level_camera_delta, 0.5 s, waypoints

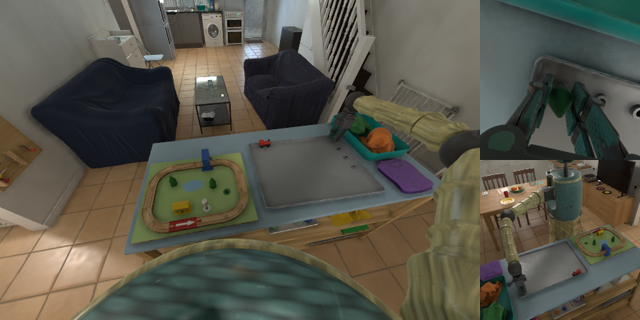R 574 619 759, 0 100 1, 16 1 -99, 28. Base. Camera 662, 0 74 68, 100 0 0

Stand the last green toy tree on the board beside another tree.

R467460481500500500472 B500500500
